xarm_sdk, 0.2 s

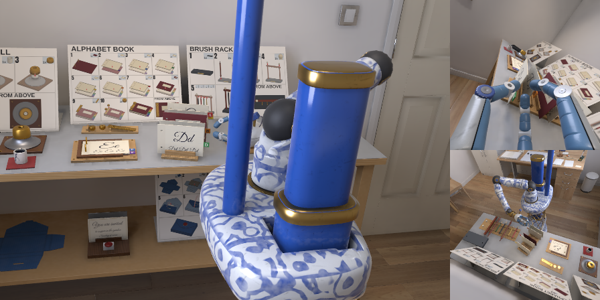R 401 84 903, 28 96 -4, 96 -27 5, 20, tips 0 -18 146, 16 9 146, -16 9 146. Base. Camera -970 426 1476, 88 -24 -41, -23 -97 6
arm.set_servo_cartesian([401.4, 84.4, 902.8, 129.5, -86.4, 124.5])
arm.set_gripper_position(120)
arm.move_thumb(0.0, -17.9, 146.3)
arm.move_index(15.8, 8.7, 146.2)
arm.move_middle(-15.7, 9.1, 146.4)
base.move(0.0, 0.0, 0.0)

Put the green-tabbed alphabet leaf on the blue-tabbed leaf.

arm.set_servo_cartesian([403.1, 88.8, 899.1, 136.7, -86.2, 117.3])
arm.move_thumb(0.0, -18.5, 146.4)
arm.move_middle(-15.5, 9.3, 146.8)
